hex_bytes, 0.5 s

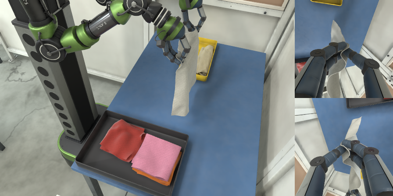R 112 520 630, 35 93 -9, -86 36 36, 0, tips 0 -3 146, 12 4 146, -12 5 148. L 198 543 849, 29 93 -24, 89 -36 -29, 0, tips 0 5 145, 12 -2 146, -12 -4 148. Base. Camera 892, 0 75 66, 100 0 0

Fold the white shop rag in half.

7D483986781281F81DFFB80080080080080080080080080082982E7CC7E4879856FFF800800800800800800800800800800800800
